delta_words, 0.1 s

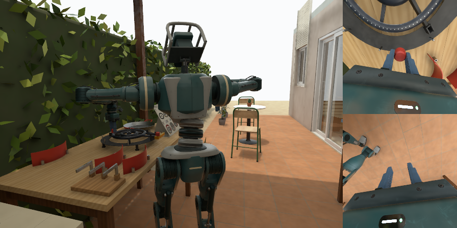R 356 234 1599, 0 100 -1, 45 0 89, 40. L -413 327 1389, -1 100 0, 73 0 -68, 29. Base. Camera 471, 0 16 99, 100 3 0

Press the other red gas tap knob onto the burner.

R right 0 L right 62 up 10 away 22 ccw 16 close 29 B500500500
